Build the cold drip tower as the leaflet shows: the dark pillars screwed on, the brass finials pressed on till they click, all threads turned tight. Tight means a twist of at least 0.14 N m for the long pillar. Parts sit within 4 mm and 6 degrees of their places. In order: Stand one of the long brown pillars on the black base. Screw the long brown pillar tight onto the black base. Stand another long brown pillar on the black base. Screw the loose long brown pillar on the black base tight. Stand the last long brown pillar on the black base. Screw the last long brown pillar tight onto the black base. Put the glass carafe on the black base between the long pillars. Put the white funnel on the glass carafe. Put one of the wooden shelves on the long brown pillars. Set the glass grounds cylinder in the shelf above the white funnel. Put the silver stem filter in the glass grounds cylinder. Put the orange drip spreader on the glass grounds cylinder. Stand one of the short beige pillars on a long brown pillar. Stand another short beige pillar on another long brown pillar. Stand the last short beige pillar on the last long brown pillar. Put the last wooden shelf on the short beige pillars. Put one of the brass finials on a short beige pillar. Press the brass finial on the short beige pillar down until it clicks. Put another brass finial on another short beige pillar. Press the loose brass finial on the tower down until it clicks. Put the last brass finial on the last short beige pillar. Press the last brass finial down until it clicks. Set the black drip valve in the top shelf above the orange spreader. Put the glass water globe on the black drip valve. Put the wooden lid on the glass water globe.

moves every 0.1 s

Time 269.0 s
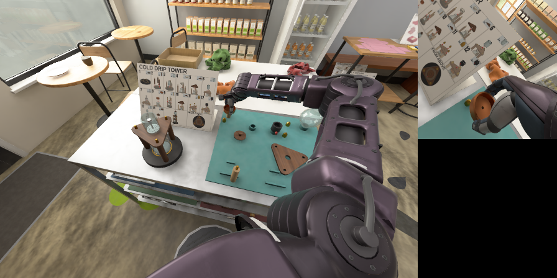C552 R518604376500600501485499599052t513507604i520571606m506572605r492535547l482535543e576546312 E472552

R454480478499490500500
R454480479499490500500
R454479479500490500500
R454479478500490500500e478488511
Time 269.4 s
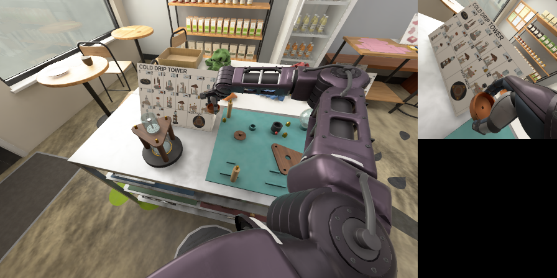C552 R499596367501600500470500595052t513507604i520571606m506572605r492535547l482535543e569543316 E472552

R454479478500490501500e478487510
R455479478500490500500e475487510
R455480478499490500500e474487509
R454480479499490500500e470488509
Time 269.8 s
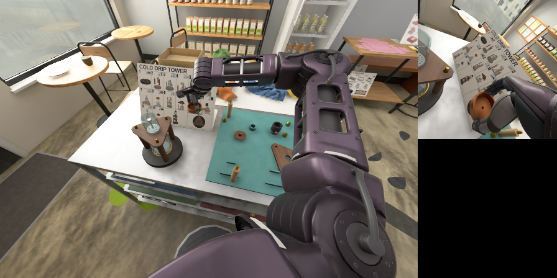C552 R479587358501600500456500590052t513507604i520571606m506572605r492535547l482535543e557537321 E472552

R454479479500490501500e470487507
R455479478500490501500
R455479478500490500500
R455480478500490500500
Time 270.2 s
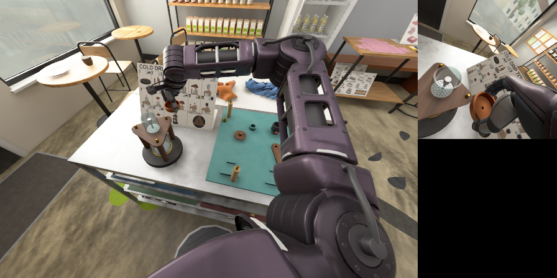C552 R460578349500600500443500582052t513507604i520571606m506572605r492535547l482535543e543531324 E472552

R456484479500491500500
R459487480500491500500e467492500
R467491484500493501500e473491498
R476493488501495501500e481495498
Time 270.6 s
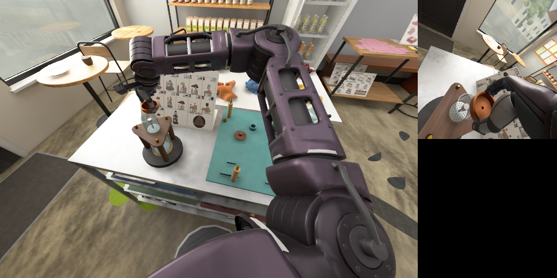C552 R444573342500600500434500575052t513507604i520571606m506572605r492535547l482535543e529527324 E472552

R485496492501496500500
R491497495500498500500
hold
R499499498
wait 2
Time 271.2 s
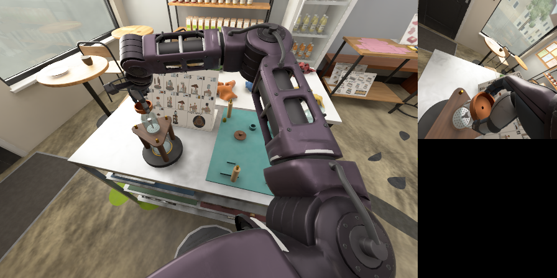C552 R441573340500600500432500573052t513507604i520571606m506572605r492535547l482535543e525527323 E472552

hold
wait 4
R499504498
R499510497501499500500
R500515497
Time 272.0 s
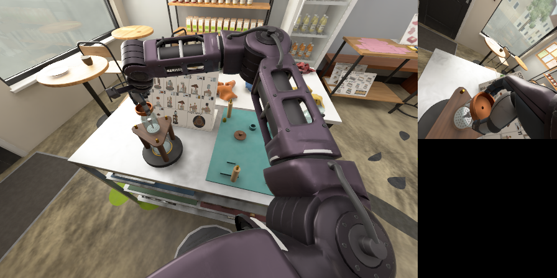C552 R441575340500600501431500573052t513507604i520571606m506572605r492535547l482535543e525528324 E472552

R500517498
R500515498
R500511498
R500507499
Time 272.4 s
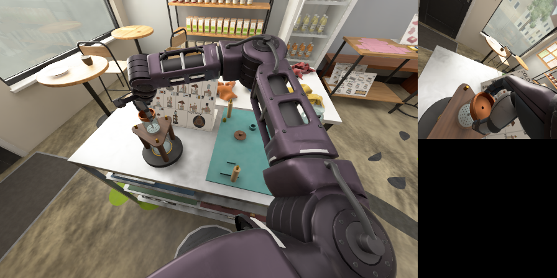C552 R441582340500600500431500573052t513507604i520571606m506572605r492535547l482535543e525532324 E472552

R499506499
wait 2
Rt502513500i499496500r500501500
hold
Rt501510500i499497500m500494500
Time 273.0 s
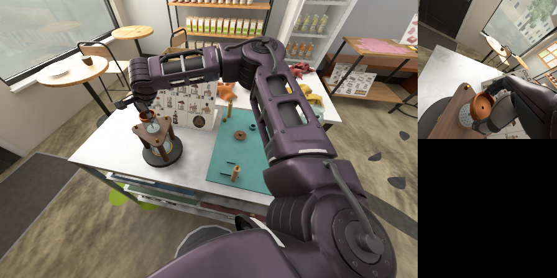C552 R441583340500600500431500573052t513507605i520571606m506572605r492536547l482535543e525533325 E472552

Rt500503500i500499500m500498500r500499500
Rt500499500i500501500m500501500r500499500
R500499499t500497500i500503500m500503500
Rt500495500i500505500m500505500
Rt500489500i500510500m500511500r500499503l500499501
R499498498t500491500i500508500m500508500l500498505
